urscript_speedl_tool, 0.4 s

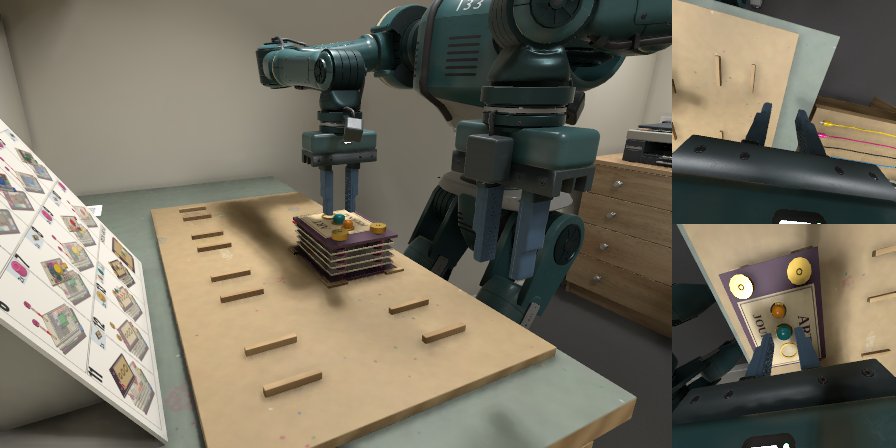R 4 192 655, -1 100 0, -90 -1 -44, 30. L 156 155 356, 0 100 0, 44 1 -90, 34. Base. Camera 1097, 0 32 95, 100 1 0

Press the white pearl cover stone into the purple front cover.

speedl(in_tool([-0.151, -0.048, -0.017, 0.00, 0.00, 0.00]), a=5) # right
rq_move(172) # right
speedl(in_tool([0.000, 0.000, 0.000, 0.00, 0.00, 0.00]), a=5) # left
rq_move(177) # left
set_base([0.000, 0.000, 0.000])
